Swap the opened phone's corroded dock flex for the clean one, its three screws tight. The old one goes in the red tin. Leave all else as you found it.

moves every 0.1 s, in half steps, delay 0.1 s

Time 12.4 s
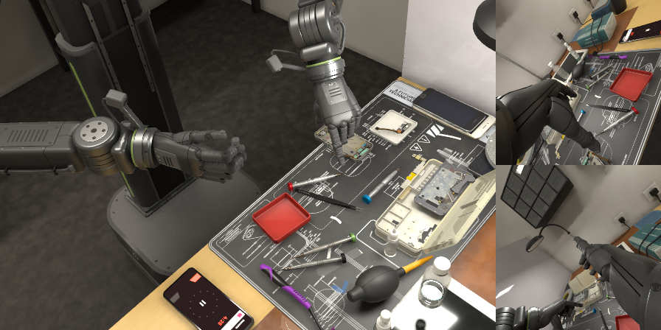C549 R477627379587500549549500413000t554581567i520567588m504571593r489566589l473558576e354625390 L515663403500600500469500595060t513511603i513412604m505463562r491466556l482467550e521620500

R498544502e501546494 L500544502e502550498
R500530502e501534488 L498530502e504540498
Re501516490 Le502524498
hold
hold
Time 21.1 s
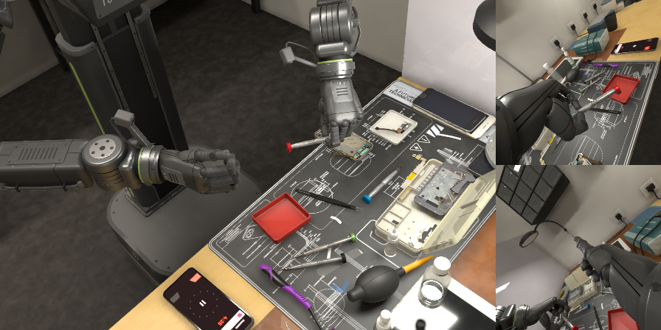C549 R477636379587500549549500413000t554581567i519549574m504550578r490547574l475543564e354634389 L514664405482598492476504597000t515471590i516454591m505462553r491465547l482465543e524628507

L513498511475498541500
L511500511475496541500
L511500511474492539500
L512500513476490539500
L509500511476488539500
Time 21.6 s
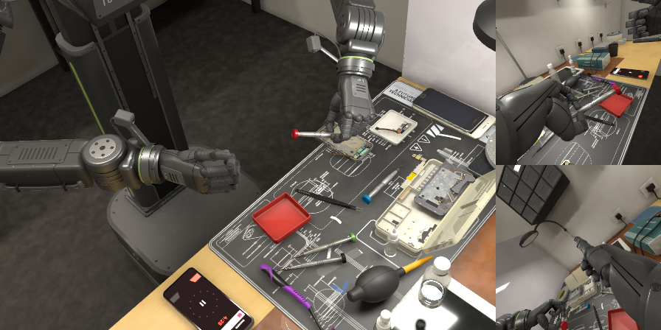C549 R477636379587500549549500413000t554581567i519549574m504550578r490547574l475543564e354634389 L516664407452583473471514595000t515471590i516454591m505462553r491465547l482465543e522632516

L509500511476486537500
L507502511474484537500
L507502511476482537500
L507502511476480535500
L507502511478478535500e464536520
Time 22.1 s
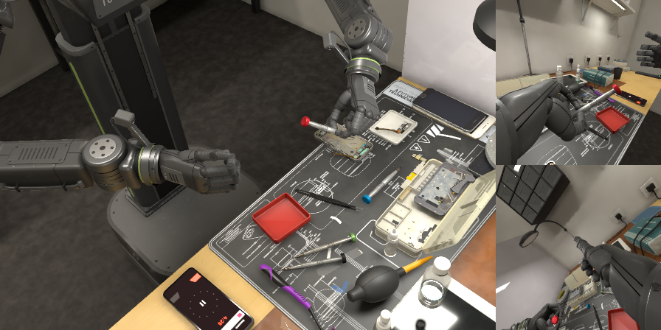C549 R477636379587500549549500413000t554581567i519549574m504550578r490547574l475543564e354634389 L518663408437563455458520588000t515471590i516454591m505462553r491465547l482465543e518638520

L507502511478476535500e460538519
L505502509478474533500e456540517
L505502509480474533500
L503502512481472530500
L503500510481470530500
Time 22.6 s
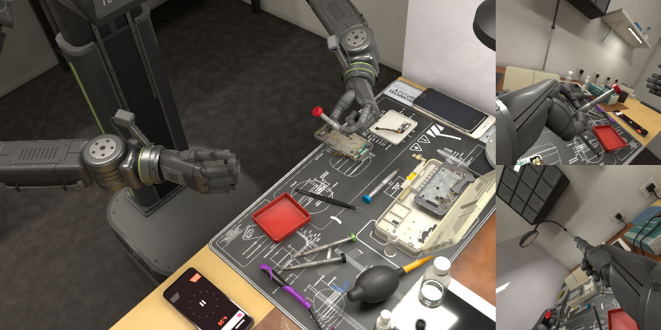C549 R477636379587500549549500413000t554581567i519549574m504550578r490547574l475543564e354634389 L519663409434538436438521576000t515471590i516454591m505462553r491465547l482465543e509646525

L503500510483466530500
L503500510483466530500
L503502510485464528500
L501502510485464526500
L501500510487462526500
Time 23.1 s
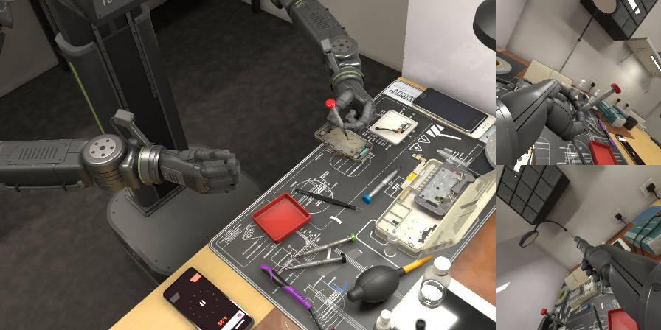C549 R477636379587500549549500413000t554581567i519549574m504550578r490547574l475543564e354634389 L521663411445515418419513557000t515471590i516454591m505462553r491465547l482465543e497654528

L499500510489462525500
L501498508492468521500
L499498506494474515500
hold
L498498502498492504500
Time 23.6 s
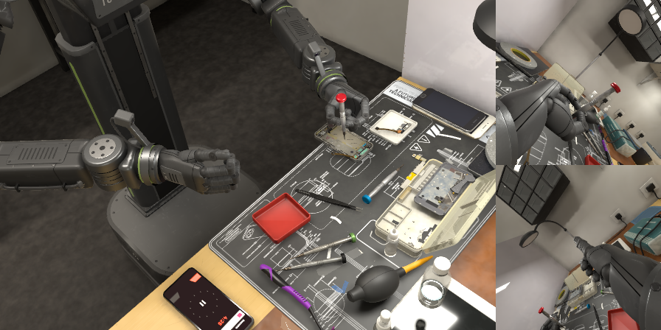C549 R477636379587500549549500413000t554581567i519549574m504550578r490547574l475543564e354634389 L522662412466502406406502534000t515471590i516454591m505462553r491465547l482465543e487658530

hold
hold
hold
hold
hold
R522492520500500498500i500501501m500501502r500501502l500501501 L500500500498500500500
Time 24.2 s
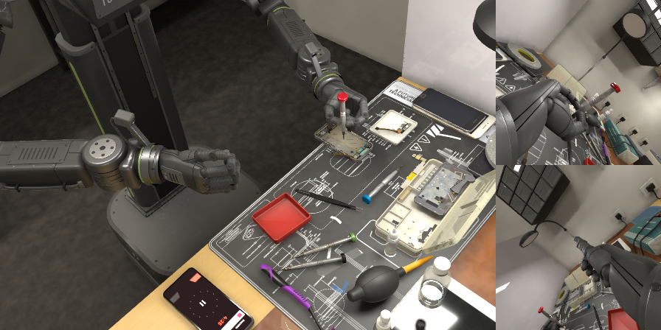C549 R477636379587500549549500413000t554581567i519549574m504550578r490547574l475543564e354634389 L522662412470500405405500530000t515471590i516454591m505462553r491465547l482465543e486659530

R545486539500500496500 L500500500496500500500
R569480557499500494500 L500500498494500501500
R578478566499500494500i500501501l500500501 L500500498494500501500
R584476569497500494500 L498500498494500503500
R585476571499500494500 L498500500494500503500
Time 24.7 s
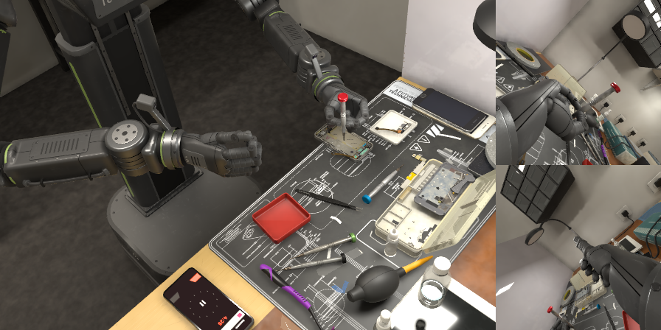C549 R487633387587497549549499413000t554581567i519550575m504551580r490548576l475544565e363636386 L522662412469498405405501531000t515471590i516454591m505462553r491465547l482465543e482661527

R587476573 L498500500494500503500
R587476573500500496500 L498498498494500501500
R587476571500500496500 L498498498494500501500
R587478571499500494500 L498498498494500501500
R587480571499500494500 L498500498494500503500
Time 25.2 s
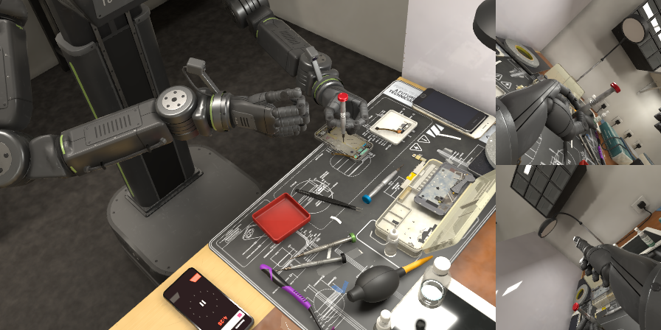C549 R506628402587494549549497413000t554581567i519551576m504551580r490548576l475544565e384639386 L522662411469494405405501531000t515471590i516454591m505462553r491465547l482465543e476663524

R586482569 L498500498494498503500
R586490565500500496500 L498500496494500503500
R581500557 L498498496494500501500
R564514545 L498498496494500501500
R544522531 L496498498494500501500
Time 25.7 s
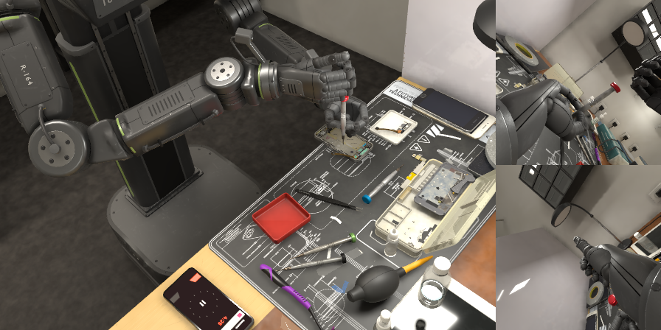C549 R524625416587491549549494413000t554581567i519551576m504551580r490548576l475544565e405643394 L522662410469489405405501531000t515471590i516454591m505462553r491465547l482465543e471664520

R524520515
hold
hold
hold
hold
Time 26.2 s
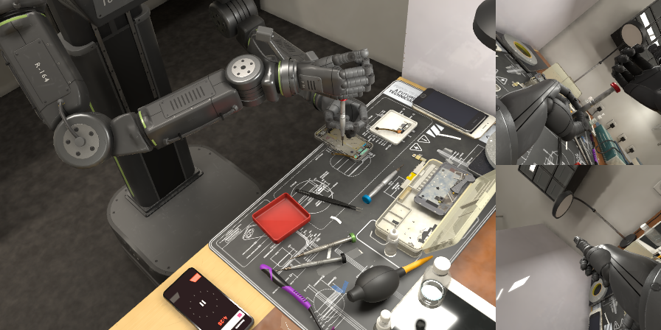C549 R531629420587491549549495413000t554581567i519551576m504551580r490548576l475544565e411644399 L521662410469486406405501531000t515471590i516454591m505462553r491465547l482465543e469664518

hold
hold
hold
hold
R496498498 L498498498
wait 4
R498504500
R496510498
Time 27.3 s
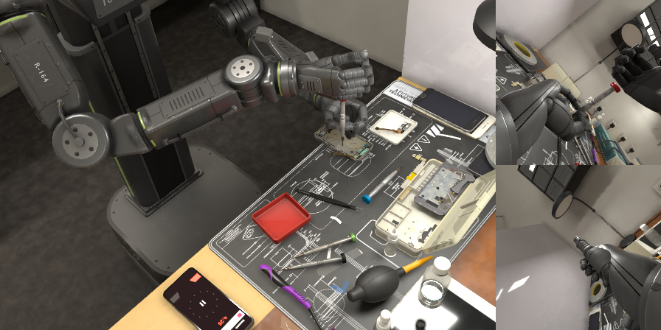C549 R530629419587491549549495413000t554581567i519551576m504551580r490548576l475544565e411644399 L521662410469486406405501531000t515471590i516454591m505462553r491465547l482465543e469664517

R496516498
R496520500
R498518500
R498514502
R500506504
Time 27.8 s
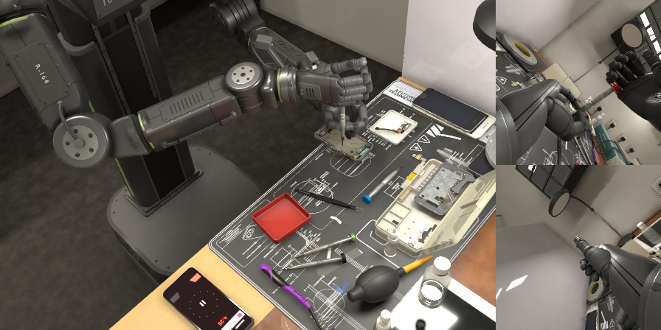C549 R530632419587491549549495413000t554581567i519551576m504551580r490548576l475544565e410646401 L521662410469486406405501531000t515471590i516454591m505462553r491465547l482465543e469664517

R501502506
hold
hold
hold
Ri500497495m500497495r500497495l500498496
Ri500495491m500495490r500495491l500497492
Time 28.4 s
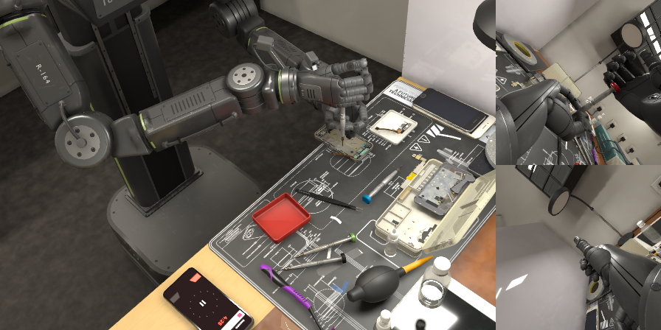C549 R530633420587491549549495413000t554581567i519551576m504551580r490548576l475544565e410647402 L521662410469486406405501531000t515471590i516454591m505462553r491465547l482465543e469664517

Rm500495490r500495491l500497492
Ri500495491m500494490r500495490l500496492
Ri500495491m500494490r500495490l500500501
Ri500495491m500495490r500496490
Ri501500500m500500501r501500500l500501500
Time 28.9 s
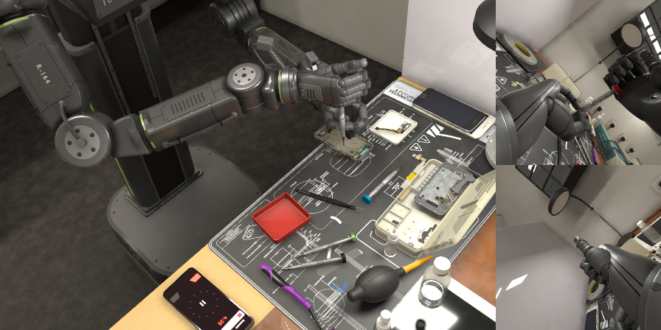C549 R530633420587491549549495413000t554581567i519543562m504542564r490540561l476540558e410647402 L521662410469486406405501531000t515471590i516454592m505462553r491465547l482465543e469664517

Ri501500500m500501500r501500500l500500499
Ri500500499m500500499r500500499l500500499
Rt499500500i499500499m500500498r499500499l500500499 Li501506497r500499500
Ri499500498m500500498r499500498
Ri500500498m500500498r500500499
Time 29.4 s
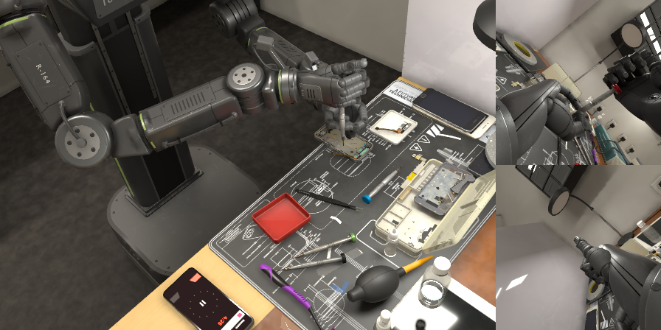C549 R530633420587491549549495413000t553581567i519542560m504542561r490539558l476540558e410647402 L521662410469486406405501531000t515471590i516454592m505462553r491465547l482465543e469664517

Rt498501500m500500497r500500498
Rt497501499i500500498r500500498
Ri500500498m500500497r500500498
Rt498501499i500500498r500500498
Rt496502499i500500498m500500497r500500498
Rt496502499i500500498r500500498
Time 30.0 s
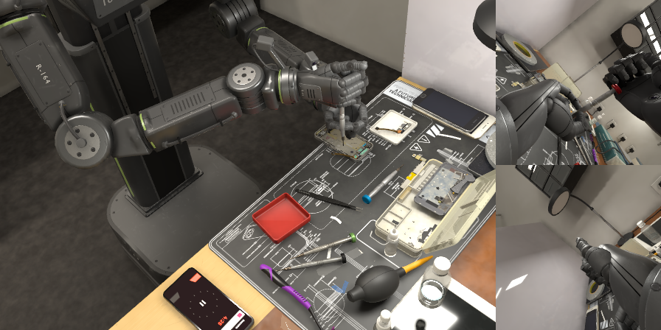C549 R530633420587491549549495413000t550582566i519542556m504542557r490540555l476540557e410647402 L521662410469486406405501531000t515471590i516454592m505462553r491464547l482465543e469664517

Ri500500498m500500498r500500498
Ri500500498m500500498r500500498
Rt499500500i500500498m500500498r500500498
Ri500500498m500500498r500500498
Ri500500498m500500498
Rm500500498r500500498
Ri500500498m500500498
Rm500500498r500500498
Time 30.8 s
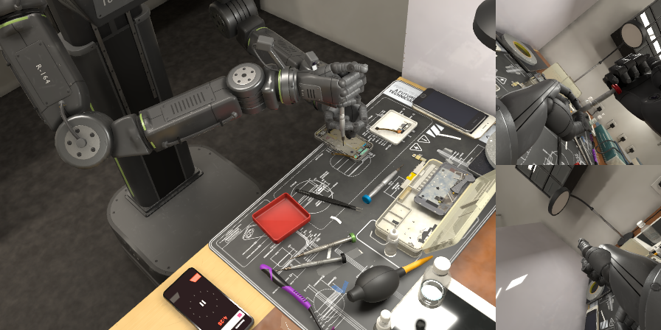C549 R530633420587491549549495413000t546584565i519541551m504541552r490539550l476540557e410647402 L521662410469486406405501531000t515471590i516454592m505462553r491464547l482465543e469664517

Ri500500498m500501498
Rm500501498r500500498
Ri500501498m500501497
hold
Ri501501498r500501498
Rm500501497
Ri500501498
Ri500501498m500501497r500501498
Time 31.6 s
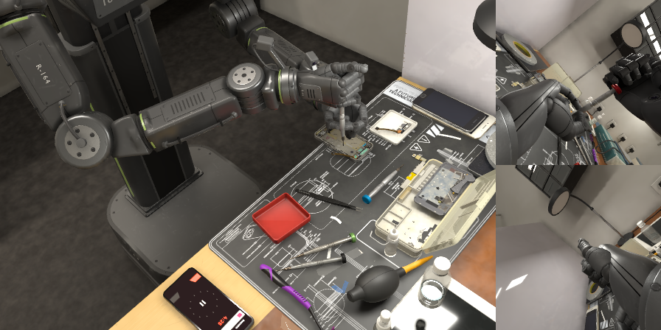C549 R530633420587491549549495413000t546584565i519540549m504540549r490538548l476540557e410647402 L521662410469486406405501531000t515471590i516454592m505462553r491464547l482465543e469664517

hold
Ri500501498m500501497
Ri500501498r500501498
hold
Ri500501498m500501497
Rr499501498
hold
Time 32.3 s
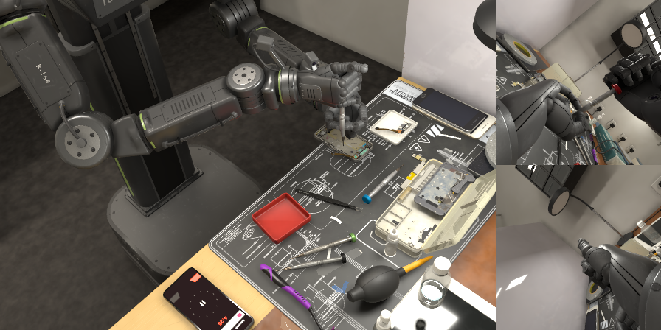C549 R530633420587491549549495413000t546584565i519539548m504538547r490538547l476540557e410647402 L521662410469486406405501531000t515471590i516454592m505462553r491464547l482465543e469664517

Rm500501498
Rr500501498
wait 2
Rr500501498
hold
Rr500501498
Rr500501498
hold
Rr500501498
hold
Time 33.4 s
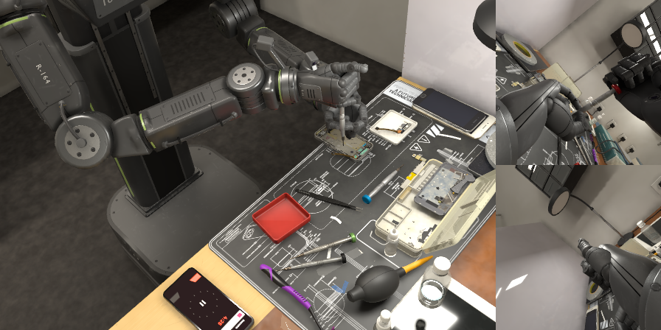C549 R530633420587491549549495413000t546584565i519539547m504538545r490536543l476540557e410647402 L521662410469486406405501531000t515471590i516454592m505462553r491464547l482465543e469664517

Rr500501498
hold
Rr500501498
hold
Rr500501498
hold
hold
Rr500501498
hold
hold
Rr499501498
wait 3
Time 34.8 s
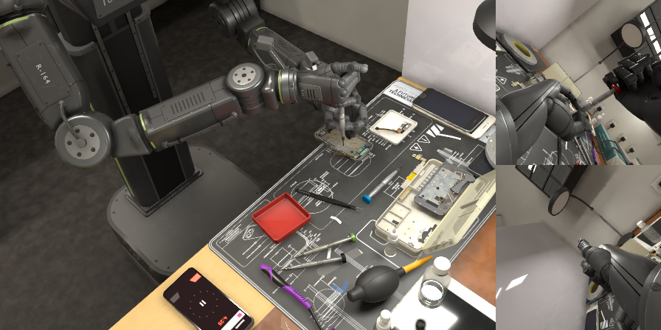C549 R530633420587491549549495413000t546584565i519539547m504538545r489535539l476540557e410647402 L521662410469486406405501531000t515471590i516454592m505462553r491464547l482465543e469664517

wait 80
R500500502
R500502502
hold
hold
hold
Rt499500500i500501499
Rm500501499
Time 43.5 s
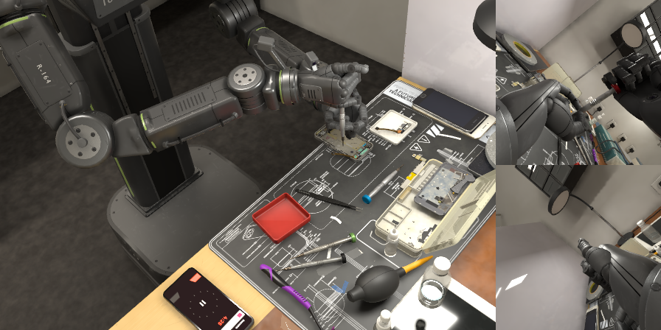C549 R531634420587491549549495413000t545584565i519539547m504537545r489535539l476540557e410647402 L521662410469486406405501531000t515471590i516454592m505462553r491464547l482465543e469664517

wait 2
Lt502496499i500504498m500500501
Lt501497499i500503498r500500501l500500501
Lt501498499m500500502l500500502
Rt501500500 Li500502499m500501503r500501502
Lt500498499m500501503r500501502l501501502
R496498500 Lm500501503r500501503l501501502
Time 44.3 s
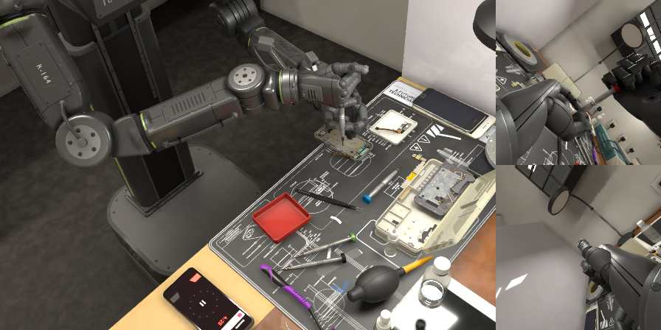C549 R531634420587491549549495413000t545584565i519539547m504537545r489535539l476540557e410647402 L521662410469486406405501531000t515471591i516454592m505463555r491465549l482465544e469664517

hold
Lt500498499i500501499m500500502l500500502
Lm500500502r500500501
hold
Lr500500501
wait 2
R498496500 Lm500500501
hold
Ll500501501
R498496502
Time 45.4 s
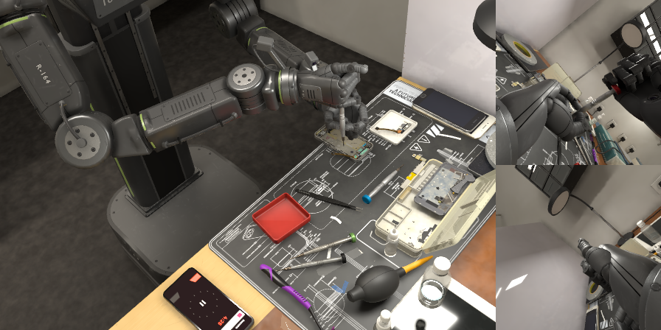C549 R531633420587491549549495413000t546584565i519539547m504537545r489535539l476540557e410647402 L521662410469486406405501531000t515471590i515453592m505464559r492465552l482466547e469664517

hold
hold
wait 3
R498500500
R498504500
hold
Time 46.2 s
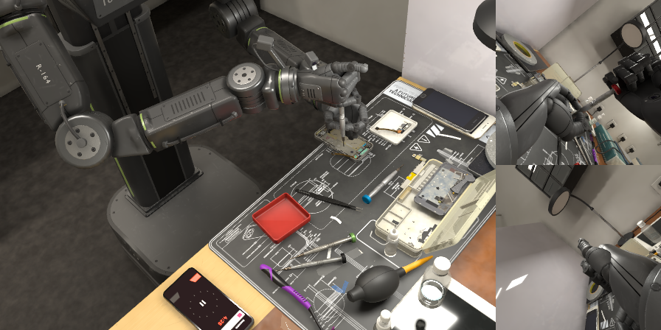C549 R531633420587491549549495413000t546584565i519539547m504537545r489535539l476540557e410647402 L521662410469487406405501531000t515471590i515453592m505464559r492465553l482467548e469664517

hold
hold
hold
hold
hold
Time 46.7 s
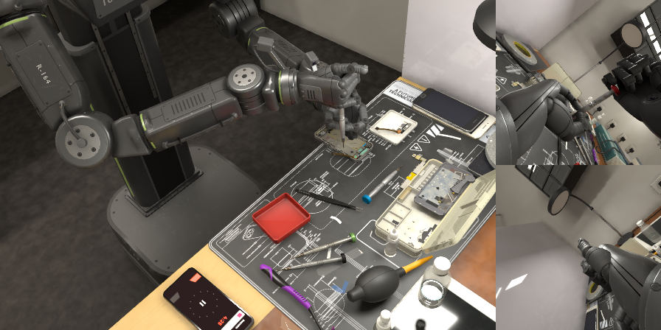C549 R531634420587491549549495413000t546584565i519539547m504537545r489535539l476540557e410647402 L521662410469486406405501531000t515471590i515453592m505464559r492465553l482467548e469664517

hold
Lt501497499i501504498
Lt501495498i501506497m500500498r500500498l501499498
Lm500500497
Lr500500498
Lm500500497r500500498l500500498
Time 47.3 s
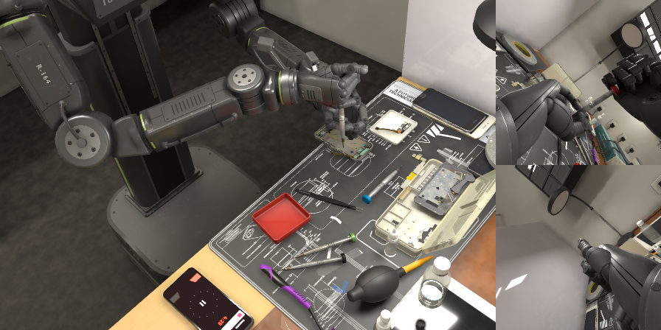C549 R531634420587491549549495413000t546584565i519539547m504537545r489535539l476540557e410647402 L521662410469486406405501531000t515471590i516454592m505464558r492465551l482467547e469664517

Lr500500498
Lm500500497l500500498
Lr500499498l500499498
hold
R498502500 Lm500499499
hold
R498502502
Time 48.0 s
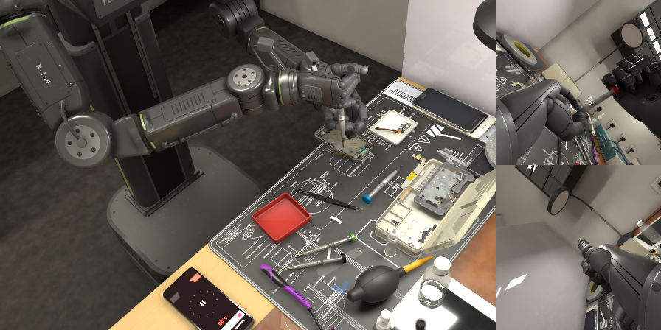C549 R531634419587491549549495413000t546584565i519539547m504537545r489535539l476540557e410647402 L521662410469486406405501531000t515471590i516454592m506463553r492465548l482465543e469664517

R498500502
hold
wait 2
Ri500500501m500500501r500500501
Rt504499501i500501509m500501512r501500512l500500501
Rt506497501i500505519m500507524r501505525l500501503
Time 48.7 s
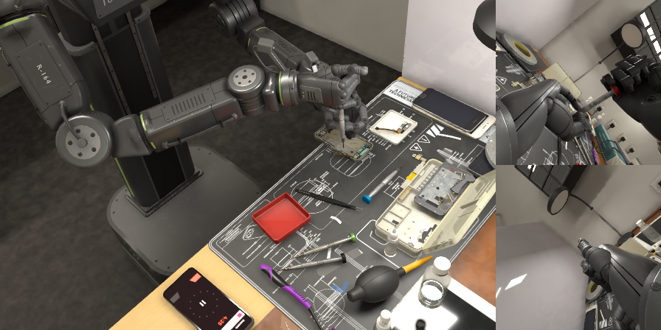C549 R531634420587491549549495413000t546584565i519539547m504537545r489535539l476540557e410648403 L521662410469486406405501531000t515471590i516454592m506463553r492465548l482465543e469664517

Rt507497501i500508521m500510526r501508527
Rt505497501i500508513m500508516r500510519l500501503
Ri500505507m500504507r499506509l500501501
Ri500502503m500503504r499504504
Rt501500500
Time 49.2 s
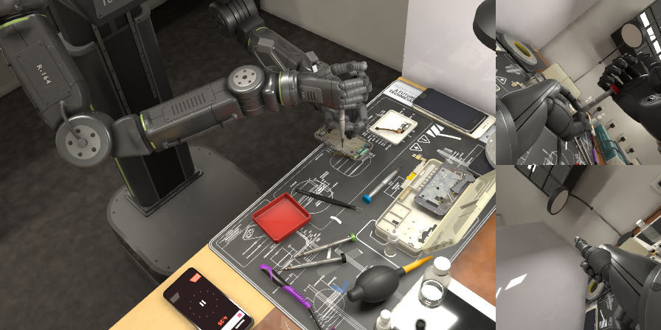C549 R531634420587491549549495413000t553580567i519546569m504545571r490543568l476541561e410648403 L521662410469486406405501531000t515471590i516454592m506463553r492465548l482465543e469664517

Rr500501501
hold
hold
R500498498
R500496496
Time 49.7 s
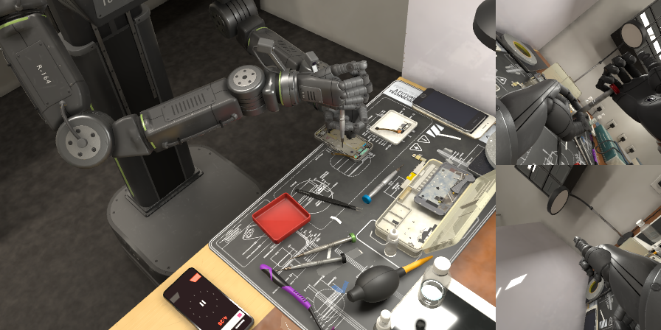C549 R531634420587491549549495413000t554580567i519547571m504548574r490545570l476542561e410648403 L521662410469486406405501531000t515471590i516454592m506463553r492465548l482465543e469664517

R500496496
hold
hold
hold
hold
Ri500495491m500495490r500495490l500496492
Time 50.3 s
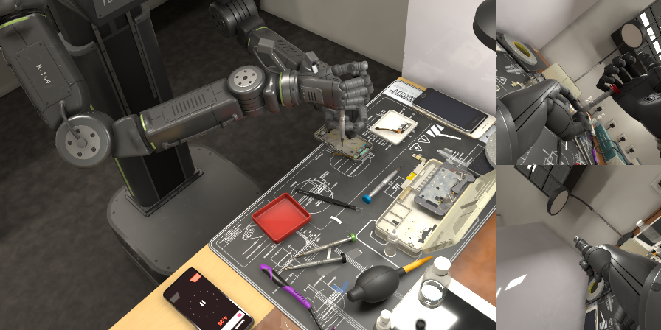C549 R531634419587491549549495413000t554580567i519547571m504548574r490545570l476542561e410647402 L521662410469486406405501531000t515471591i516454592m506463553r492465548l482465543e469664517

hold
Ri500496491m500495490r500495490l499497492
Rr500498497l499500500
Ri500501500m500501500r500501500l499500500
Rt498501500i500500499m500500499r500500499
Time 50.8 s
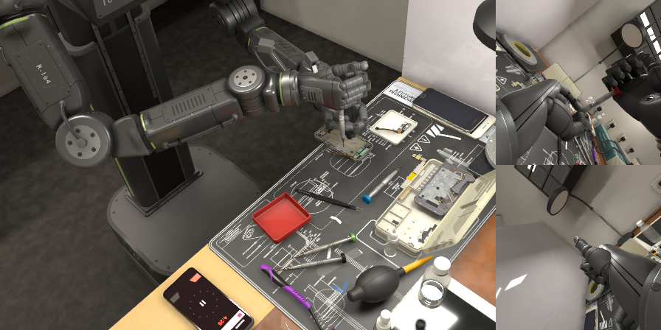C549 R531634419587491549549495413000t554580567i519542561m504542563r490539559l476538555e410647402 L521662410469486406405501531000t515471590i516454592m506463553r492465548l482465543e469664517

Rt497502499r500500499l500500499
Rr500500499
Rt497501499i500500498m500500498r500500498
Rt497501500m500500498
Rt497501500i500500498m500500497r500500498l500500499
Rt496501499i500500498m500500497r500500498
Ri500500498r500500498
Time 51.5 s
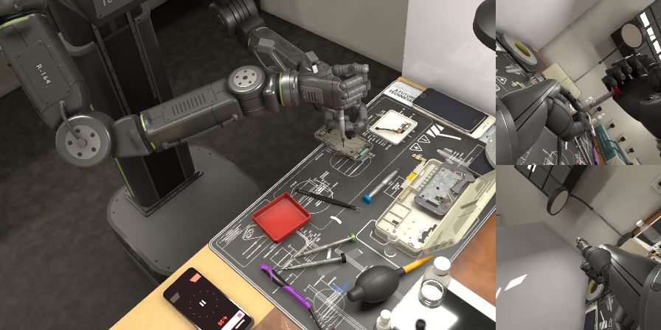C549 R531634419587491549549495413000t549583566i519542558m504542561r490540557l476538555e410647402 L521662410469486406405501531000t515471590i516454592m506463553r492465548l482465543e469664517

Ri500500498m500500497r500500498
Rt499501500i500500498r500500498
Ri500500498m500500497r500500498
Ri500500498r500500498
Ri500500498m500500498r500500498
Ri500500498m500500498
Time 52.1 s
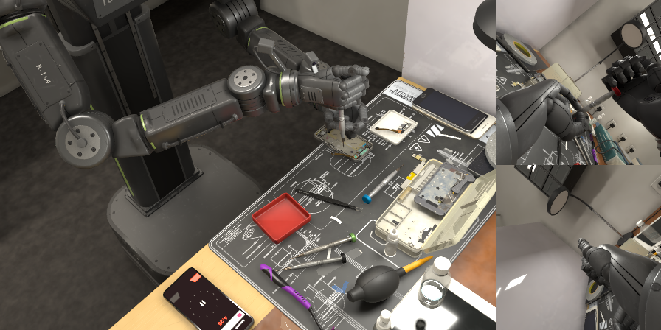C549 R531634419587491549549495413000t546584565i519542554m504543555r490540553l476538555e410647402 L521662410469486406405501531000t515471590i516454592m506463553r492465548l482465543e469664517

Ri500500498m500500498r500500498
Rm500500498
Ri501500498m500500498r500500498
Rm500500498
Ri500500498m500500497r500500498
Ri500500498
hold
Ri500500498m500501497r499500498
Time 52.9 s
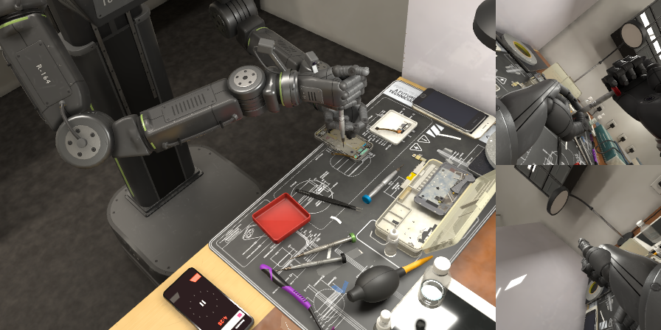C549 R531634419587491549549495413000t546584565i519541551m504541552r490539550l476538555e410647402 L521662410469486406405501531000t515471590i516454592m506463553r492465548l482465543e469664517

hold
Ri500501498m500501497
Ri500501498m500501497r500501498
hold
Ri500501498m500501497
R498498500i500501498r500501498
R498496500m500501497
Ri500501498
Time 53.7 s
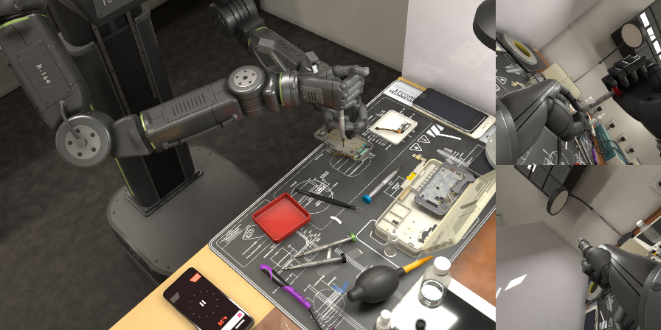C549 R531634419587491549549495413000t546584565i519540549m504539548r489538548l476538555e410647402 L521662410469486406405501531000t515471590i516454592m506463553r492465548l482465543e469664517

Rr500501498
Ri500501498m500501497
hold
Rr500501498
Rm500501498
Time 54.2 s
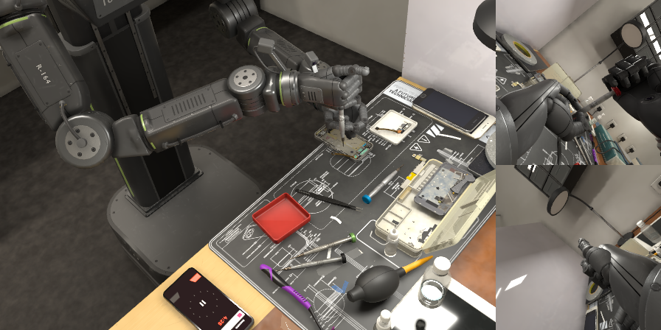C549 R531634419587491549549495413000t546584565i519539548m504538546r490538546l476538555e410647402 L521662410469486406405501531000t515471590i516454592m506463553r492465548l482465543e469664517

hold
Rr500501498
R498500500
hold
Rr500501498
R498500502
hold
Rr500501498
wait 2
R496500500r500501498
R498502500
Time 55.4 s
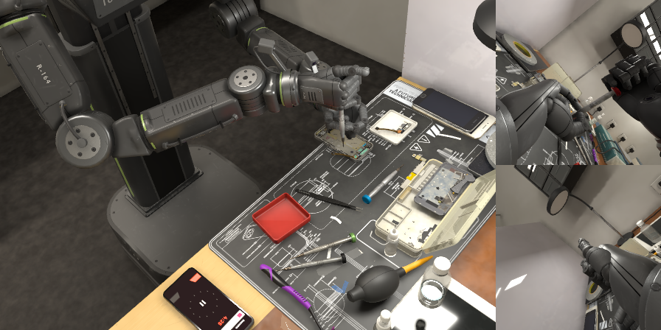C549 R531634419587491549549495413000t546584565i519539548m504538545r490536543l476538555e410647402 L521662410469486406405501531000t515471590i516454592m506463553r492465548l482465543e469664517

hold
Rr499501498
hold
hold
Rr500501498
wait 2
Rr500501498
R496494500
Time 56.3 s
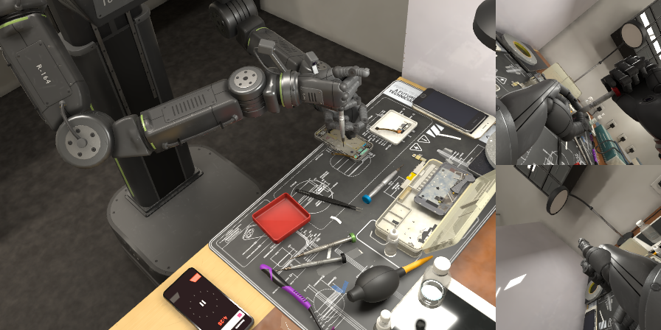C549 R531634419587491549549495413000t546584565i519539548m504538545r489535540l476538555e410647402 L521662410469486406405501531000t515471590i516454592m506463553r492465548l482465543e469664517

hold
hold
Lt501496499i501506496m500499500r500499499
R498498502
hold
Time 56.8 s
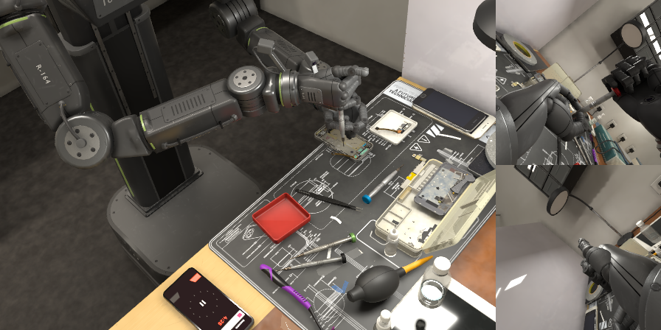C549 R531634419587491549549495413000t546584565i519539548m504538545r489535539l476538555e410647402 L521662410469486406405501531000t515471591i516454592m506462553r492464547l482465543e469664517

hold
hold
Lt501497499i501503498
Lt500499500i500501500
Lt500501500i500499500
Lt500502500i500498500
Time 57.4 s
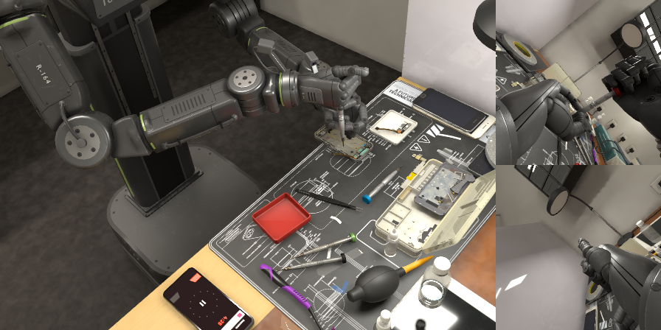C549 R531634419587491549549495413000t546584565i519539548m504538545r489535539l476538555e410647402 L521662410469486406405501531001t515471591i516454592m506462553r492464547l482465543e469664517

Lt500503500i500497500
Lt500504500i499497500
Lt500507500i499491500m500501503r500502502l500500501
Lt500504500m500502506r500502503l500501505
Lm500502506r500502506
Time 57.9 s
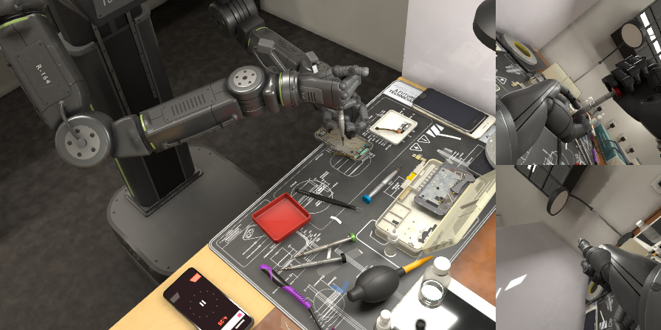C549 R531634419587491549549495413000t546584565i519539548m504538545r489535539l476538555e410647402 L521662410469486406405501531007t515476591i515449592m506462553r492464547l482465543e469664517

Lm500500506l500501502
Ll500500501
Lm500499503r500500502l500500501
Lr500500502
Lr500500502l501501502
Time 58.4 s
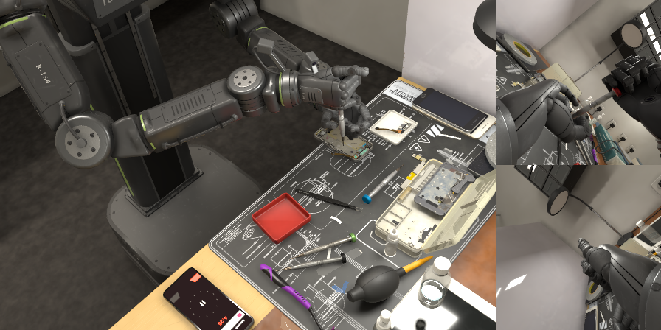C549 R531634419587491549549495413000t546584565i519539548m504538545r489535539l476538555e410647402 L521662410469486406405501531012t515478591i515443592m506463562r492466554l481467548e469664517

Ll501501502
Ll501500501
L500500504l500500501
L504500514
L507502527
L511504545
L514506553
